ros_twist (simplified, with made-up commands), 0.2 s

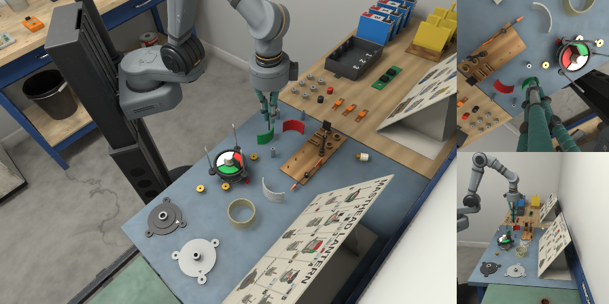R 394 -299 1021, 1 0 -100, -78 -62 0, 8. Base. Camera 193 -894 1667, 6 62 -78, 96 -25 -12

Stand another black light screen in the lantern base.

twist: {linear: {x: -0.215, y: -0.011, z: 0.069}, angular: {x: -0.02, y: -0.02, z: -0.78}}
gripper: {position: 0.000}
cmd_vel: {linear: {x: 0.000, y: 0.000}, angular: {z: 0.00}}
